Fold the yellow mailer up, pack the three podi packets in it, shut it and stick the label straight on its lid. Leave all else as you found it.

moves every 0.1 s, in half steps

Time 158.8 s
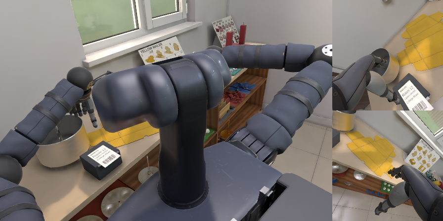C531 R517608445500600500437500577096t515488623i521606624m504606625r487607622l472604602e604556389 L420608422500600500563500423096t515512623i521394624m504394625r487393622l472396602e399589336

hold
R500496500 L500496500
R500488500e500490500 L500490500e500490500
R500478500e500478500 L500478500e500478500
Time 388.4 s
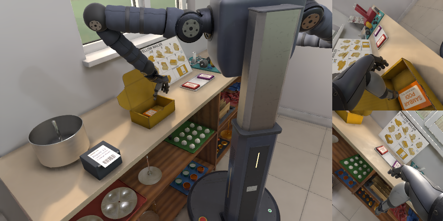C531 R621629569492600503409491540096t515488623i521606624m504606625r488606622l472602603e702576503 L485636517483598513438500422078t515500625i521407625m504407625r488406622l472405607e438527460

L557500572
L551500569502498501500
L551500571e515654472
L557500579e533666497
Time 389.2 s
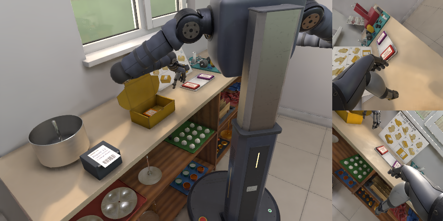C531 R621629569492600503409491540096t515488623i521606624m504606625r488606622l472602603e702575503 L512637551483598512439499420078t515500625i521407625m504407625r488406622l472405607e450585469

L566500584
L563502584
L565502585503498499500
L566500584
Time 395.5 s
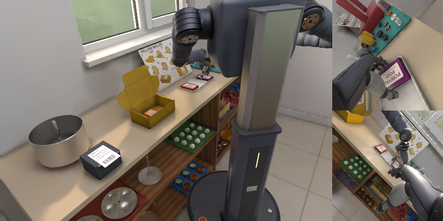C531 R621629569492600503409491540096t515488623i521606624m504606625r488606622l472602603e702576503 L560657621483598512444500417078t515500625i521407625m504407625r488406622l472405607e513592529

L491500486
L489500487
L496502495
L503504504
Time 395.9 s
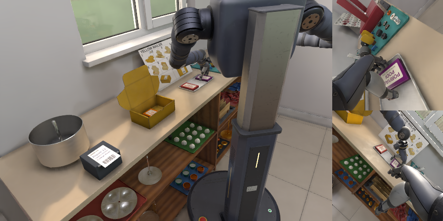C531 R621629569492600503409491540096t515488623i521606624m504606625r488606622l472602603e702576503 L558658619483598512444500417078t515500625i521407625m504407625r488406622l472405607e510593528

L506508506
L503510504
L500508500
hold
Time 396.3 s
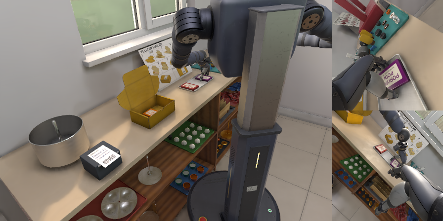C531 R621629569492600503409491540096t515488623i521606624m504606625r488606622l472602603e702576503 L559659619483598512444500417078t515500625i521407625m504407625r488406622l472405607e512593528

hold
hold
Lt500497500i500504500m500504500r500504500l500502501
Lt500490500i500510500m500510500r500510500l501509502
Lt500496500i500503500m500501500r500506500l501506502
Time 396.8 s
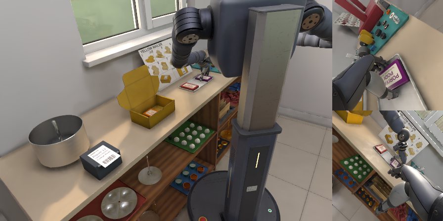C531 R621629569492600503409491540096t515488623i521606624m504606625r488606622l472602603e702576503 L559659619483598512444500417075t515498625i521408625m504408625r488408622l472406607e512593528

Lt500490500i500506500m500503500r500505500l500506501
Lt500484500i500507501m500503500
hold
Lt500483499i500510500m500506500l500502500
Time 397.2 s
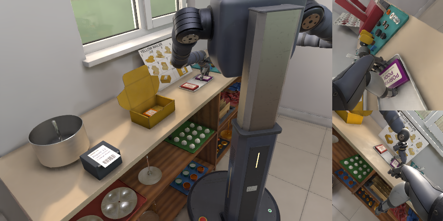C531 R621629569492600503409491540096t515488623i521606624m504606625r488606622l472602603e702576503 L559659619483598512444500417066t516492625i521412626m504411625r488413622l472414609e512593528

Lt500484499r500503500
Li500511499
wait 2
L498456495
L494416485e445488500
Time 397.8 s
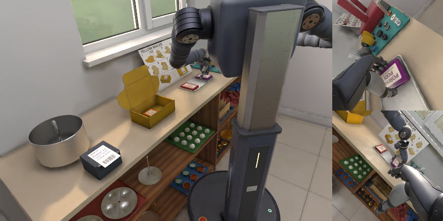C531 R621629569492600503409491540096t515488623i521606624m504606625r488606622l472602603e702576503 L558653619483598512444500417065t516492625i521413625m504412626r487415622l472416609e510593528

L474420459
L452454429500502500500
L440476413
L438484409498502499500
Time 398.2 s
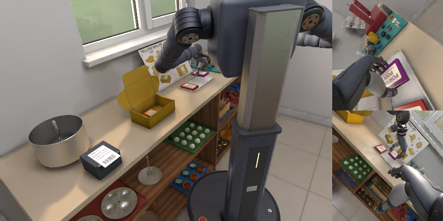C531 R621629569492600503409491540096t515488623i521606624m504606625r488606622l472602603e702576503 L548644603483598513443501418065t515492625i521413625m504412626r487415622l472416609e491595520

L438490409
L439490410
L440490409498502499500
L439488408
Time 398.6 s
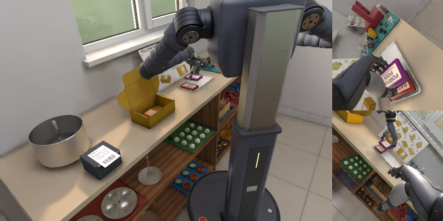C531 R621629569492600503409491540096t515488623i521606624m504606625r488606622l472602603e702576503 L535642583483598512442501419065t515492625i521413625m504412626r487415622l472416609e473596505

L438488409500502500500
L438490409499502502500
L438490409
L440490409498502499500e431442422
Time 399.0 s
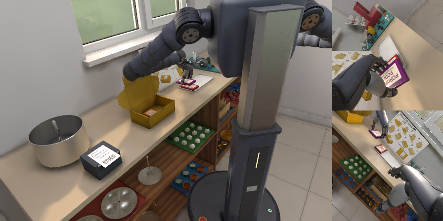C531 R621629569492600503409491540096t515488623i521606624m504606625r488606622l472602603e702576503 L521640564483598513441500419065t515492625i521413625m504412626r487416622l472416609e457589487

L440488409
L439488410
L439490410500502500500
L438492409
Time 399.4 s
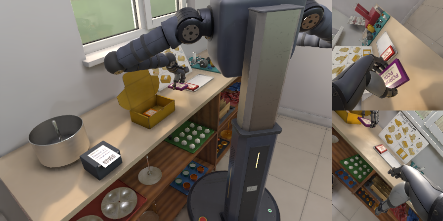C531 R621629569492600503409491540096t515488623i521606624m504606625r488606622l472602603e702576503 L507637544484598513440501420065t515492625i521413625m504412626r487416622l472416609e443572469

L438490409
L438490412497502501500
L440490413
L440492413
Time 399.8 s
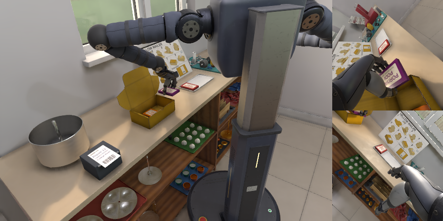C531 R621629569492600503409491540096t515488623i521606624m504606625r488606622l472602603e702576503 L494635524483598513439500421065t515492625i521413625m504412626r487416622l472416609e437543459

L441492411500502500500
L441492416
L441498429
L439506444498502499500e516472436
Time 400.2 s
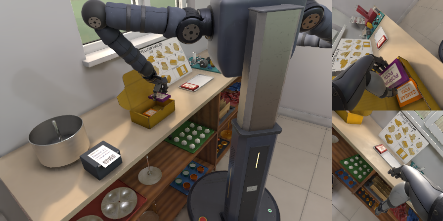C531 R621629569492600503409491540096t515488623i521606624m504606625r488606622l472602603e702576503 L481634508484598514438501421065t515492625i521413625m504412626r487416622l472416609e440523452

L444510456e516490433
L466508475
hold
L498500499
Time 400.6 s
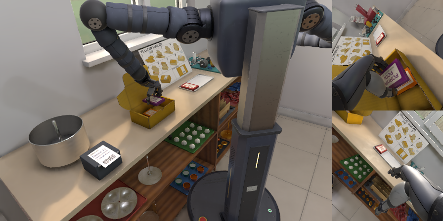C531 R621629569492600503409491540096t515488623i521606624m504606625r488606622l472602603e702575503 L475636503484598513438500422065t515492625i521413625m504412626r487416622l472416609e442522443

hold
hold
L492530507
L483562514
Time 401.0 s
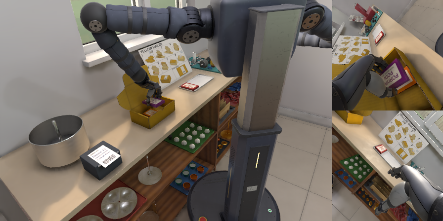C531 R621629569492600503409491540096t515488623i521606624m504606625r488606622l472602603e702575503 L474640504484598513438500422065t515492625i521413625m504412626r487416622l472416609e441524444

L482576516
L488576509
L495560504
L498538499
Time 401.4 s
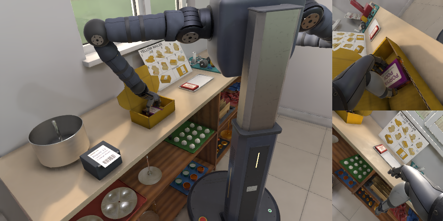C531 R621629569492600503409491540096t515488623i521606624m504606625r488606622l472602603e702575503 L472655506484598513438500422065t515492625i521413625m504412626r487416622l472416609e438537451

L499518497
hold
Li499510500m500506499r501502500
hold
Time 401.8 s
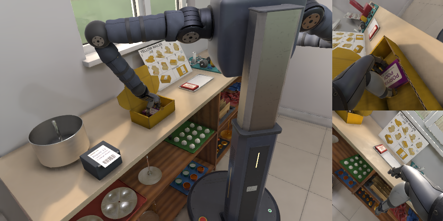C531 R621629569492600503409491540096t515488623i521606624m504606625r488606622l472602603e702575503 L472656506484598514438501422065t515492625i521413625m504412625r488416621l472416609e438539453

Lt500488499i499507500m500504499
Lt500496500i500502500m500501500r500501500
Lt500501500i500499500m500499500r500499500l500499500
Lt500502500i500498500m500497500r500497500l500497500
Lt500503500i500497500m500496500r500496500l500497500
Lt500504500i500496500m500495500r500494500l500496500
Lt500504500i500495500m500497500r500492500l500493498
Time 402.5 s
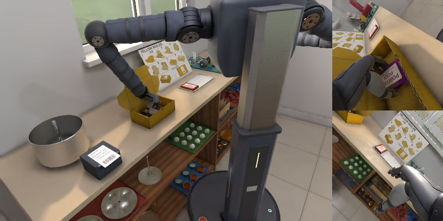C531 R621629569492600503409491540096t515488623i521606624m504606625r488606622l472602603e702575503 L471656506484598513438500422073t515496625i521410625m504408625r487412621l472412609e438539453

Lt500503500r500492500l500493498
Lt500502500r500495500
Lr500499500
hold
